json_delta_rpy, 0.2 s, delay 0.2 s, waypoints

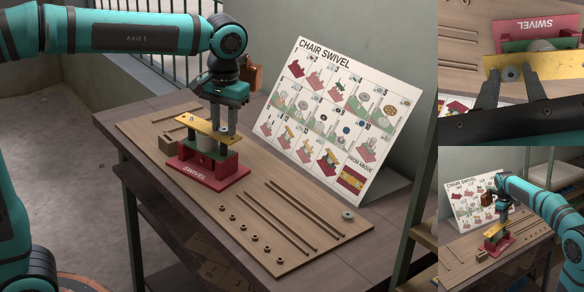R 523 -195 152, 1 -1 -100, -25 97 -1, 33. Camera -212 -989 757, 57 63 -52, 74 -67 0

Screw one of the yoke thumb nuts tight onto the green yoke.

{"arm": {"position": {"x": 0.0, "y": -0.5, "z": -0.1}, "rotation": {"roll": 0.0, "pitch": 0.2, "yaw": 56.4}}}
